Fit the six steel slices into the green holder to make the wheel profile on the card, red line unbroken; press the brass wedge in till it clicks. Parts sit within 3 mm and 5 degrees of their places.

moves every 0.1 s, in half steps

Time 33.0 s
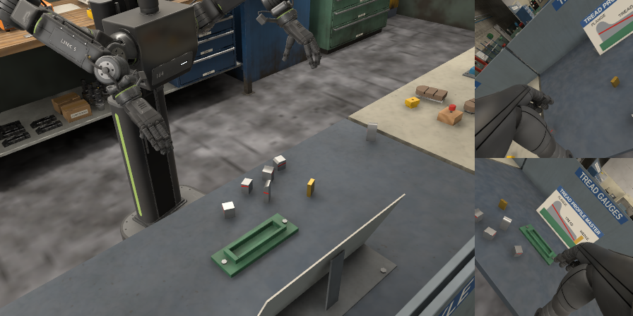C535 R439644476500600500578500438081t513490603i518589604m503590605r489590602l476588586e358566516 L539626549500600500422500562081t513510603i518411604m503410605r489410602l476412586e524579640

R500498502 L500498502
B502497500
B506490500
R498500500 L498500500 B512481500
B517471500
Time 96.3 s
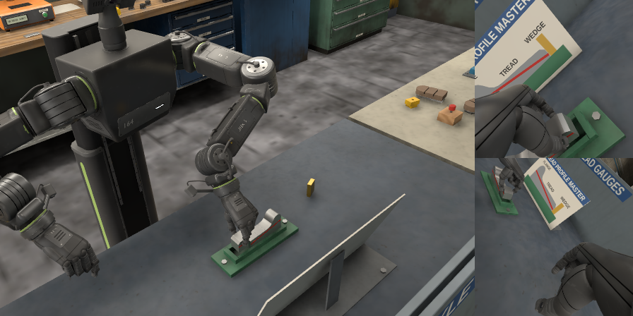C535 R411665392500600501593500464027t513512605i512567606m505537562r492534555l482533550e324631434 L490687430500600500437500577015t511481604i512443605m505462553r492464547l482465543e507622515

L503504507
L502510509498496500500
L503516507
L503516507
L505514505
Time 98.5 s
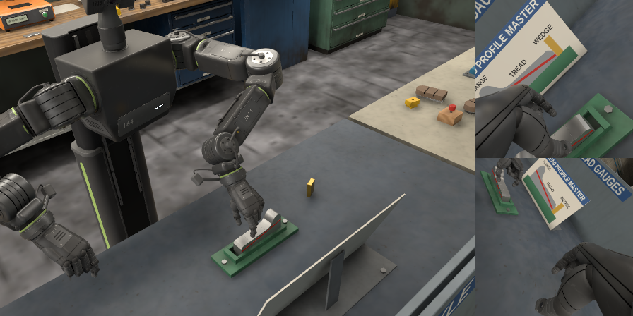C535 R411665392500600501593500464027t513512605i512567606m505537562r492534555l482533550e324631434 L495681435501600500442501581026t512488605i512434605m505464558r492465551l482467545e511618520

L579452585500554500500m500500505r500502503l500501505
L587468595500560500500t501500500r500501503
L593480599500562502500e548482634
L595488599500564502500m500500501r500500502e535484629
L595492599500564502500
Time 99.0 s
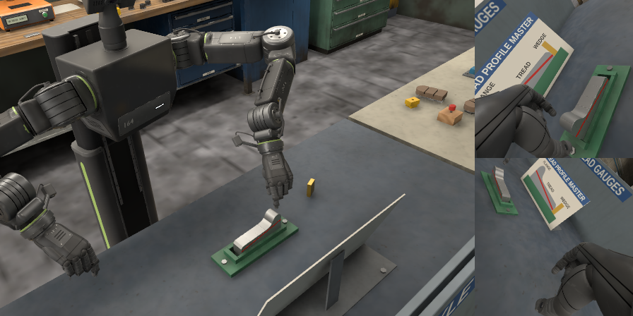C535 R411665392500600501593500464027t513512605i512567606m505537562r492534555l482533550e324631434 L513675454500600500482500598027t513488605i512434605m505464562r492467555l482468550e523612546

L595494599498564500500
L597494599498562500500
L597498599498562500500
L595508599500564500500
L590518594500564500500
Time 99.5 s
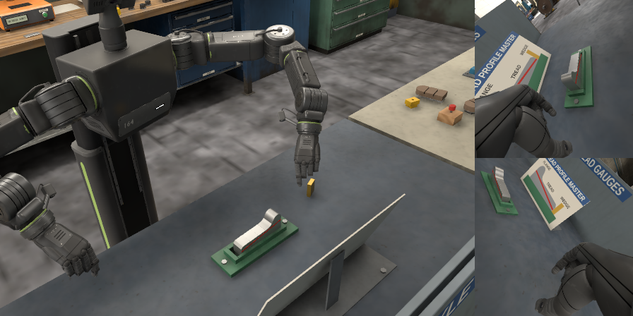C535 R411665392500600501593500464027t513512605i512567606m505537562r492534555l482533550e324631434 L534675475500600500526500596027t513488605i512434605m505464562r492467555l482468550e525618567

L574534580500554500500
L557546564498542500500e500536502
L536546543500528500500
L519540525500516500500
L508526510
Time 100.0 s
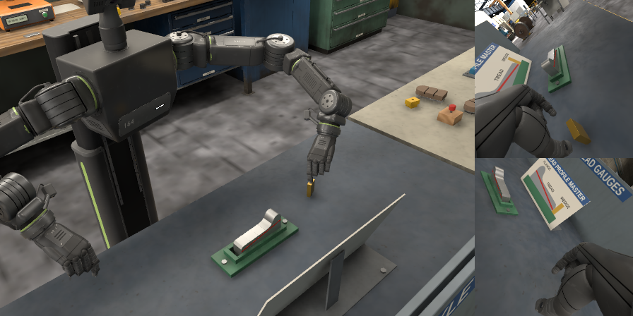C535 R411665392500600501593500464027t513512605i512567606m505537562r492534555l482533550e324631434 L543684485499600499549501587027t513488605i512434605m505464562r492467555l482468550e525626569

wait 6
L498498502
hold
hold
hold
L493506503
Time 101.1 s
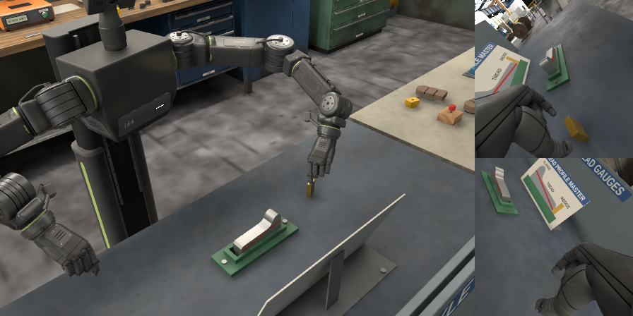C535 R411665392500600501593500464027t513512605i512567606m505537562r492534555l482533550e324631434 L543685485500600499550501587027t513488605i512434605m505464562r492467555l482468550e525626569

L487512505500500498500
L485522505
L488526506
L491528504
L495528503t500497500i500503500
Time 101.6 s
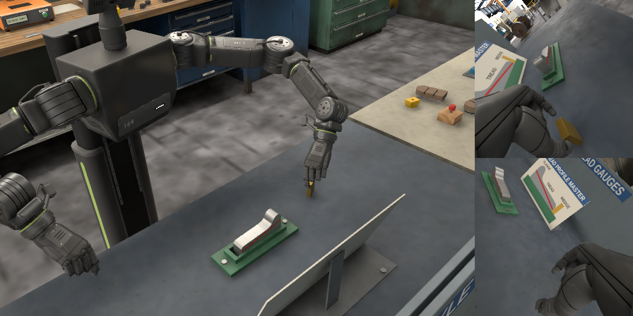C535 R411665392500600501593500464027t513512605i512567606m505537562r492534555l482533550e324631434 L541689485500600500550500587027t513488605i512434605m505464562r492467555l482468550e524628569

L498520502t500495500i500505500
L500514502t500495500i500505500
Lt500495500i500506500
Lt500496500i500506500
Lt500501500i500506500
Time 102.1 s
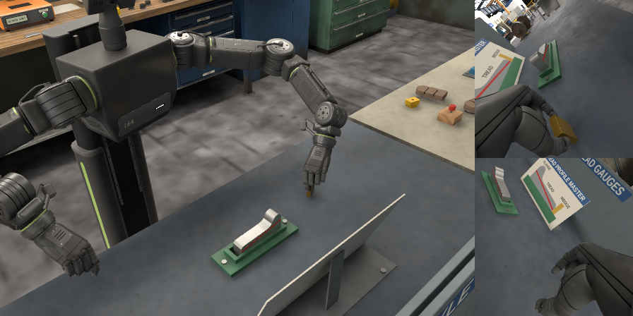C535 R411665392500600501593500464027t513512605i512567606m505537562r492534555l482533550e324631434 L541692486500600500550500587017t513482605i513441606m505464562r492467555l482468550e524630569

hold
Lt500493499i501507499
Lt501486497i502512496m500500497r500500498l501499498
Lt501481495i502516494
Lm500500497r500500497
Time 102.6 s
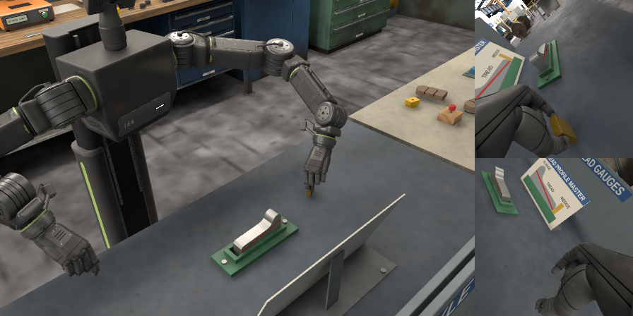C535 R411665392500600501593500464027t513512605i512567606m505537562r492534555l482533550e324631434 L541693485500600500550500587015t513481604i512444605m505463560r492466553l483467548e524630569

L500492502502498500500i502516495m500500497l500500498
L500484502t501483496i503517495r500500498
L500466502502500502500m500500497r500500498l500500498
L498448502e501472504
L490426492500494500500m500500497r500500498l500499498
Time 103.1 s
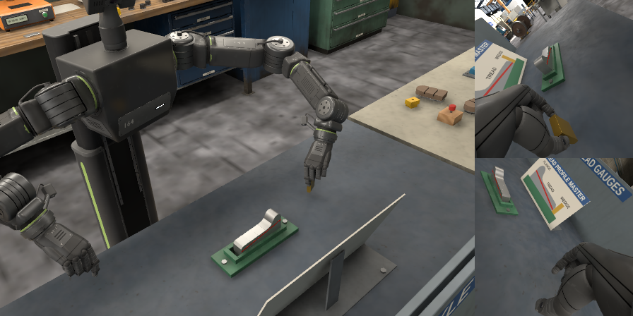C535 R411665392500600501593500464027t513512605i512567606m505537562r492534555l482533550e324631434 L541687485499600501549500587015t513481604i513444605m505463556r492467550l482467545e524628569

L475410476500484500500
L453412453500470500500
Re500500498 L432426429500458500500t502483496m500499499r500499498l500499499e502448482
L415446413500448500500e502446464
L407462403498442500500e499438440
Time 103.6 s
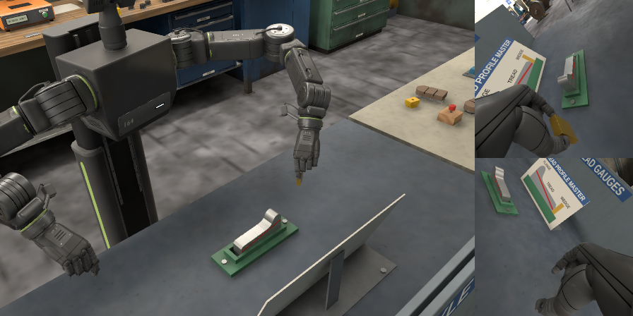C535 R411665392500600501593500464027t513512605i512567606m505537562r492534555l482533550e324630434 L530672473500600502525498597015t513481604i513444605m505462553r492466548l482465543e525617567

L403472401498440502500
L401480400498438502500r499499499l500500499
L401482400498438502500
L401484400498438502500
L402486398498438500500
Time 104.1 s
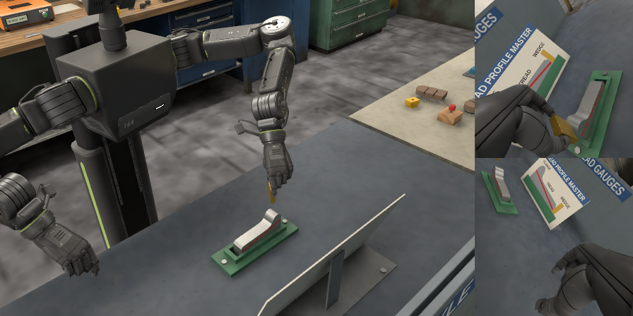C535 R411665392500600501593500464027t513512605i512567606m505537562r492534555l482533550e324631433 L509668451499600502481498598015t513481604i513444605m505462553r491465547l482465543e522606548

L402490398496436499500
L404500399496436499500e436496357
L403514401496438499500e422508355
L416532416498446500500e422522374
L440554439498460500500e435536406
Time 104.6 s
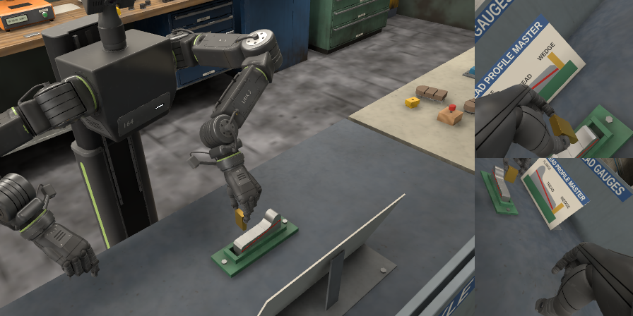C535 R411665392500600501593500464027t513512605i512567606m505537562r492534555l482533550e324631434 L490671431500600500443500582015t513481604i513444605m505462553r491465547l482465543e509605519

L464560467498476502500
L485554486
L494536499
L500518502500498500500
hold
